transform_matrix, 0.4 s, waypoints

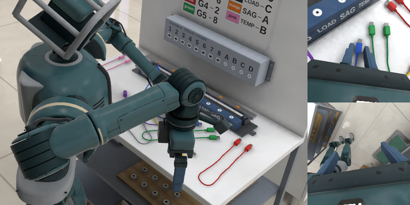R 311 -366 412, 0 0 -100, 0 -100 0, 110. L 493 335 23, 67 -10 -73, -15 -99 -1, 26. Base. Camera 171 -1109 1090, 9 82 -56, 100 -5 8
right matrix: 1.000 0.001 0.000 0.311 0.001 -1.000 0.000 -0.366 0.000 0.000 -1.000 0.412; gripper: 0.110
left matrix: 0.725 -0.149 0.673 0.493 -0.113 -0.989 -0.096 0.335 0.679 -0.007 -0.734 0.023; gripper: 0.026
base: 0.000 0.000 0.000

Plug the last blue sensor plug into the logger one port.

right matrix: 1.000 0.001 0.000 0.312 0.001 -1.000 0.000 -0.366 0.000 0.000 -1.000 0.412
left matrix: 0.725 -0.149 0.672 0.493 -0.113 -0.989 -0.096 0.333 0.679 -0.006 -0.734 0.015
